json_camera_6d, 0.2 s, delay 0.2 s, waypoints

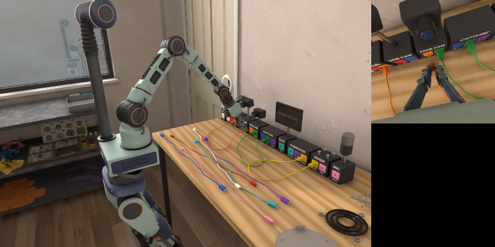R 333 22 1572, 52 70 49, 40 31 -86, 12. Base. Camera 685, -6 -93 -36
{"arm": {"position": [0.333, 0.022, 1.572], "rotation": [0.757, -0.642, 0.121, 0.401, 0.310, -0.862], "gripper": 0.012}, "base": [0.000, 0.000, 0.000]}

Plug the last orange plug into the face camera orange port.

{"arm": {"position": [0.341, 0.028, 1.584], "rotation": [0.754, -0.644, 0.128, 0.409, 0.309, -0.859], "gripper": 0.000}, "base": [0.000, 0.000, 0.000]}
